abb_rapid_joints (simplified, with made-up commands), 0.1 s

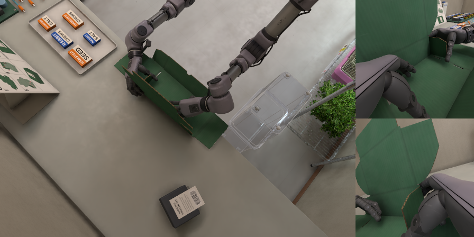R joints 18 -2 80 67 -49 -9, 614 -50 892, 13 89 -43, 96 -1 27, 91, tips 16 -23 119, 24 81 125, 5 84 125, -14 87 122, -25 29 75. L joints 22 -4 90 35 -87 -11, 549 100 880, -24 -44 -87, -89 47 1, 95, tips 13 8 124, 26 -102 125, 5 -101 125, -15 -98 123, -39 -97 106. Torso joints 477. Base. Camera 975 252 1961, -31 -10 -95, -64 76 13
T_ROB_R: MoveAbsJ [17.6,-2.0,80.1,67.0,-49.1,-9.1], v10, fine, tool0;
T_ROB_R: g_MoveTo 90.6;
T_ROB_R: Set_thumb [16.2,-23.2,118.5];
T_ROB_R: Set_index [23.5,80.6,125.3];
T_ROB_R: Set_middle [5.0,84.2,125.4];
T_ROB_R: Set_ring [-14.4,87.4,121.7];
T_ROB_R: Set_little [-25.0,29.4,74.8];
T_ROB_L: MoveAbsJ [21.7,-4.1,90.1,35.0,-86.7,-10.7], v10, fine, tool0;
T_ROB_L: g_MoveTo 94.7;
T_ROB_L: Set_thumb [13.3,8.0,124.1];
T_ROB_L: Set_index [25.6,-101.8,125.2];
T_ROB_L: Set_middle [5.0,-101.5,125.4];
T_ROB_L: Set_ring [-15.3,-97.7,122.7];
T_ROB_L: Set_little [-38.7,-97.4,105.6];
Set_torso [477.2];
Set_base [0.0,0.0,0.0];

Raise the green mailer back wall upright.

T_ROB_R: MoveAbsJ [16.7,-1.0,78.0,75.5,-47.3,-19.4], v400, fine, tool0;
T_ROB_R: g_MoveTo 86.1;
T_ROB_R: Set_thumb [15.8,-14.1,122.1];
T_ROB_R: Set_index [24.6,88.8,124.4];
T_ROB_R: Set_ring [-14.7,87.6,121.9];
T_ROB_R: Set_little [-24.9,29.4,74.7];
T_ROB_L: MoveAbsJ [21.9,-4.2,88.4,34.9,-87.6,-10.2], v80, fine, tool0;
T_ROB_L: g_MoveTo 94.9;
T_ROB_L: Set_thumb [13.9,7.8,124.3];
T_ROB_L: Set_index [25.4,-101.8,125.2];
T_ROB_L: Set_middle [5.0,-101.6,125.4];
T_ROB_L: Set_ring [-15.3,-102.2,122.6];
T_ROB_L: Set_little [-38.8,-99.1,105.3];
Set_base [0.2,0.0,0.0];
